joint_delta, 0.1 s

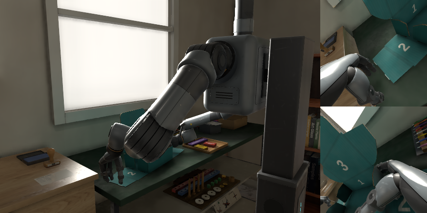R joints 21 38 -35 61 140 -47 -18, 555 -141 849, -14 97 -20, 98 11 -16, 96, tips 32 -33 111, 31 120 117, 6 117 123, -12 33 67. L joints -1 56 -38 116 22 -55 49, 452 254 845, -16 -3 -99, -99 6 16, 56, tips 17 -11 124, 27 -83 125, 6 -83 124, -13 -40 67. Torso joints 767. Base. Camera -290 869 1296, 63 -76 -16, -77 -63 0

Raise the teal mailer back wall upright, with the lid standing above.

R499483514474500484466500t487504503i500499501m500500500r500500500 L503499499498501498499501t500500500i500500500m500500500r500500500 B500500500
